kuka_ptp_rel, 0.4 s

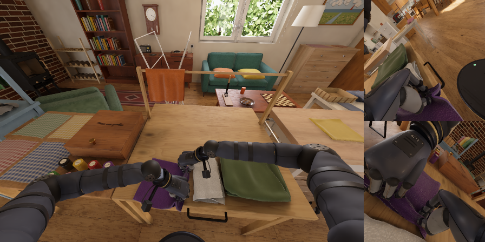R joints 68 36 -99 103 76 -36 -14, 440 -17 823, 0 2 -100, 16 99 2, 3, tips 16 32 124, 21 50 126, 5 49 126, -13 47 122, -27 49 109. L joints 46 38 -82 119 67 -53 -26, 311 5 823, 0 -3 -100, 16 99 -4, 1, tips 15 -32 124, 22 -47 125, 6 -48 125, -12 -48 122, -28 -49 109. Torso joints 718. Base. Head 0 41. Camera 133 -1 1437, 75 0 -66, 0 -100 0

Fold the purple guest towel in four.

R: PTP_REL {A1 3.18, A2 -2.54, A3 1.52, A4 1.40, A5 -1.04, A6 -5.07, A7 6.14}
R: GRIP(0.0)
L: PTP_REL {A1 2.10, A2 4.32, A3 2.43, A4 3.36, A5 6.16, A6 -0.61, A7 -2.85}
L: GRIP(0.0)
